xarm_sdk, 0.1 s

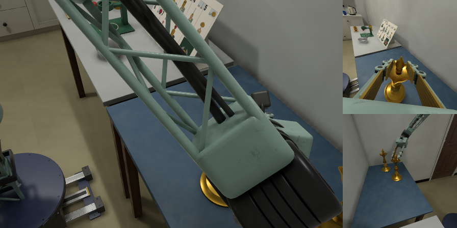R 654 680 289, -69 52 -51, 60 80 1, 52. Camera 970 332 730, -63 34 -70, 46 89 2
arm.set_servo_cartesian([653.9, 679.8, 289.3, 179.3, -59.1, 143.9])
arm.set_gripper_position(252)

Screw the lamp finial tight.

arm.set_servo_cartesian([652.9, 681.1, 292.3, 179.6, -48.1, 144.0])
